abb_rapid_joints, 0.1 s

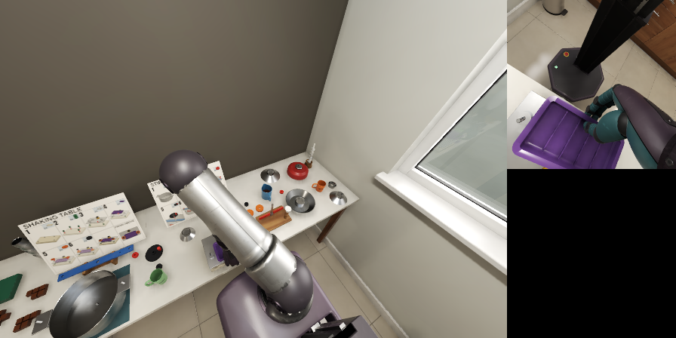R joints -28 54 -9 128 -138 -13 -19, 309 60 140, 44 -6 -90, -90 -1 -44, 0, tips 15 39 124, 23 54 125, 6 53 124, -10 43 55, -22 42 51. Torso joints 902. Base. Camera 14 118 990, 63 -32 -71, -46 -89 0
MoveAbsJ [-27.8,54.0,-9.2,127.8,-138.4,-13.1,-18.5], vmax, fine, tool0;
g_MoveTo 0.0;
Set_thumb [14.7,39.2,123.9];
Set_index [23.2,53.9,125.0];
Set_middle [6.2,53.4,124.3];
Set_ring [-10.4,43.4,55.4];
Set_little [-22.1,42.0,50.7];
Set_torso [901.6];
Set_base [0.0,0.0,0.0];

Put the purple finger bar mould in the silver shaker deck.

MoveAbsJ [-21.4,59.1,-3.0,125.3,-136.8,-4.2,-22.1], vmax, fine, tool0;
Set_thumb [16.9,54.9,117.9];
Set_index [21.9,47.6,122.7];
Set_middle [5.5,47.4,122.0];
Set_ring [-10.6,43.7,55.2];
Set_little [-21.7,41.9,50.7];
Set_base [0.2,0.1,0.0];
